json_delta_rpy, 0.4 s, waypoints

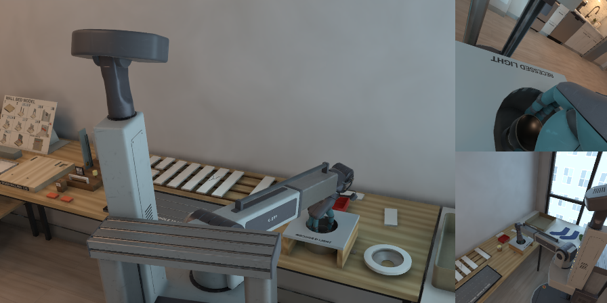R 595 -245 71, 5 -5 -100, -66 75 -7, 47, tips 16 15 122, 24 77 123, 5 78 123, -8 29 65, -17 31 57. Base. Camera -1056 -376 1196, 87 25 -43, 25 -97 -6

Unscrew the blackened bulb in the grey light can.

{"arm": {"position": {"x": -0.5, "y": 0.9, "z": -0.3}, "rotation": {"roll": -0.2, "pitch": 0.1, "yaw": -50.6}, "grip": 0.65, "thumb": {"thumb_x": -0.5, "thumb_y": -4.9, "thumb_z": -0.1}, "index": {"index_x": 0.1, "index_y": 7.7, "index_z": 0.0}, "middle": {"middle_x": 0.5, "middle_y": 9.6, "middle_z": -1.0}, "ring": {"ring_x": -1.0, "ring_y": 1.0, "ring_z": 6.4}, "little": {"little_x": -0.2, "little_y": 0.5, "little_z": 8.8}}, "base": {"forward": 0.1, "left": 0.0, "turn_left": 0.0}}
